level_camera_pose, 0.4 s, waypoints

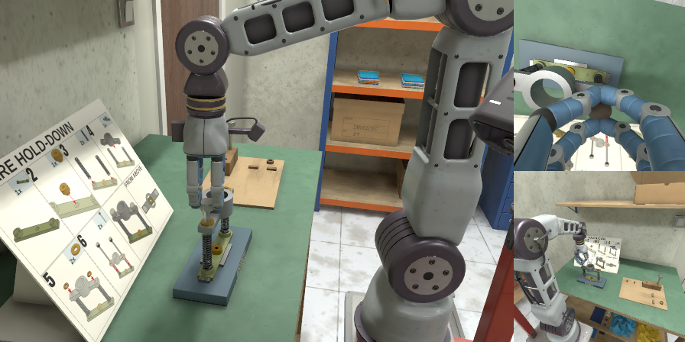R -70 357 655, 0 100 -2, 2 -2 -100, 0, tips 19 -3 145, 18 6 146, -18 5 145, -18 -4 145. Base. Camera 533, 1 42 91, 100 -3 0
R482589414500600498502498400000t500500500i500500500m500500500r500500500 B500500500

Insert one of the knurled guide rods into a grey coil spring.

R482592414500600498502498400000t499531477i500456462m500457464r500542464
